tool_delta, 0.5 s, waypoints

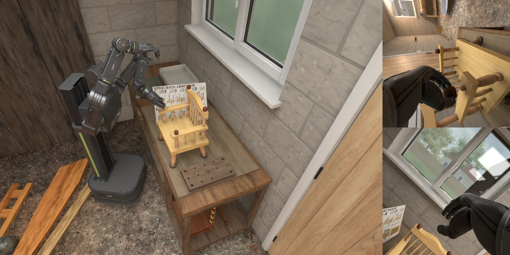R -196 575 1187, 42 88 23, 76 -48 43, 21, tips 12 23 104, 18 56 105, 3 57 105, -11 57 102, -23 58 92. L -171 912 1206, 70 64 30, -39 0 92, 20, tips 13 -23 104, 20 -56 106, 5 -56 105, -8 -36 47, -18 -35 43. Base. Camera 1243, 1 68 73, 100 -2 0

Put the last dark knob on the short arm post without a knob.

R502501500502500500501t500500500i500499500m500500500r500499500l500499500 L504496501501500500486t500492498i499506498m500503500r500501500l501501500 B500500500
